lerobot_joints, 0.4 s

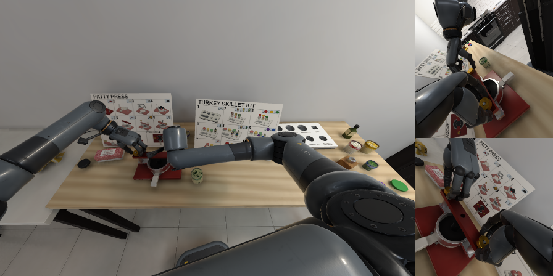R joints 53 35 -72 111 24 -79 77, 537 35 124, 0 0 -100, 99 17 0, 30, tips 16 24 123, 26 71 125, 6 70 124, -14 43 56. L joints 55 53 -51 78 111 -83 -81, 581 198 125, 0 -1 -100, 34 94 -1, 29, tips 17 -24 124, 26 -69 124, 6 -70 125, -14 -43 56. Torso joints 792. Base. Camera 127 -21 645, 65 -18 -74, -27 -96 0
{"right_j1.pos": 52.6, "right_j2.pos": 35.1, "right_j3.pos": -71.5, "right_j4.pos": 110.9, "right_j5.pos": 24.1, "right_j6.pos": -79.0, "right_j7.pos": 77.0, "right_grip.pos": 32, "right_thumb_x.pos": 16.1, "right_thumb_y.pos": 24.0, "right_thumb_z.pos": 123.4, "right_index_x.pos": 25.7, "right_index_y.pos": 71.4, "right_index_z.pos": 125.1, "right_middle_x.pos": 5.6, "right_middle_y.pos": 70.2, "right_middle_z.pos": 124.3, "right_ring_x.pos": -13.5, "right_ring_y.pos": 42.7, "right_ring_z.pos": 56.3, "left_j1.pos": 54.8, "left_j2.pos": 53.1, "left_j3.pos": -51.1, "left_j4.pos": 78.2, "left_j5.pos": 110.7, "left_j6.pos": -82.7, "left_j7.pos": -81.2, "left_grip.pos": 30, "left_thumb_x.pos": 16.9, "left_thumb_y.pos": -24.1, "left_thumb_z.pos": 123.5, "left_index_x.pos": 25.6, "left_index_y.pos": -69.2, "left_index_z.pos": 124.0, "left_middle_x.pos": 5.6, "left_middle_y.pos": -70.1, "left_middle_z.pos": 124.8, "left_ring_x.pos": -13.6, "left_ring_y.pos": -43.2, "left_ring_z.pos": 56.4, "t1.pos": 791.6, "forward.pos": 0.0, "left.pos": 0.0, "turn_left.pos": 0.0}

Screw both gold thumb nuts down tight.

{"right_j1.pos": 57.4, "right_j2.pos": 45.4, "right_j3.pos": -72.9, "right_j4.pos": 112.3, "right_j5.pos": 45.9, "right_j6.pos": -52.3, "right_j7.pos": 37.2, "right_grip.pos": 34, "right_thumb_x.pos": 16.1, "right_thumb_y.pos": 22.3, "right_thumb_z.pos": 123.4, "right_index_x.pos": 26.2, "right_index_y.pos": 70.2, "right_index_z.pos": 124.5, "right_middle_x.pos": 5.6, "right_middle_y.pos": 70.7, "right_middle_z.pos": 124.3, "right_ring_x.pos": -13.4, "right_ring_y.pos": 42.5, "right_ring_z.pos": 56.4, "left_j1.pos": 46.8, "left_j2.pos": 67.4, "left_j3.pos": -52.5, "left_j4.pos": 100.1, "left_j5.pos": 101.4, "left_j6.pos": -53.7, "left_j7.pos": -40.3, "left_grip.pos": 34, "left_thumb_x.pos": 16.9, "left_thumb_y.pos": -22.3, "left_thumb_z.pos": 123.6, "left_index_x.pos": 25.6, "left_index_y.pos": -70.1, "left_index_z.pos": 125.0, "left_middle_x.pos": 5.6, "left_middle_y.pos": -72.1, "left_middle_z.pos": 124.9, "left_ring_x.pos": -13.6, "left_ring_y.pos": -40.2, "left_ring_z.pos": 62.4, "t1.pos": 791.3, "forward.pos": 0.2, "left.pos": 0.0, "turn_left.pos": -0.1}
